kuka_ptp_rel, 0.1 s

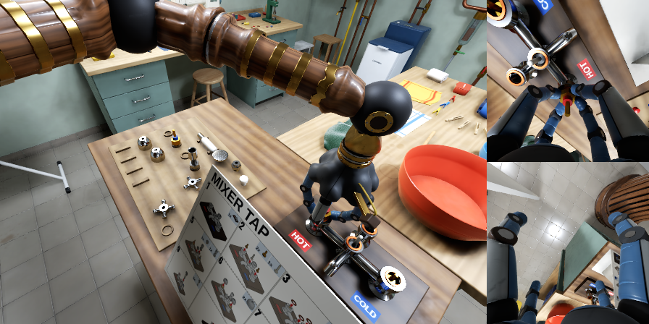R joints -37 104 81 117 74 92 8, 557 -415 323, 0 0 -100, 0 100 0, 195, tips 0 -110 179, 109 0 179, 0 109 179, -109 0 179. L joints 40 90 -101 89 -89 79 -109, 755 224 104, 0 -1 -100, -92 -39 0, 25, tips 0 22 178, 20 -12 178, -9 -22 179, -20 10 178. Torso joints 354. Base. Camera 439 43 569, 32 62 -71, 91 -41 4

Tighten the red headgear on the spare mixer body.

L: PTP_REL {A1 0.04, A2 0.28, A3 0.23, A4 -0.02, A5 0.28, A6 0.23, A7 0.31}
L: GRIP(26.9)
L: SET_thumb({thumb_x 0.0, thumb_y 2.8, thumb_z 0.5})
L: SET_middle({middle_x -0.2, middle_y -1.7, middle_z 0.5})
L: SET_ring({ring_x -2.6, ring_y 0.1, ring_z 0.6})
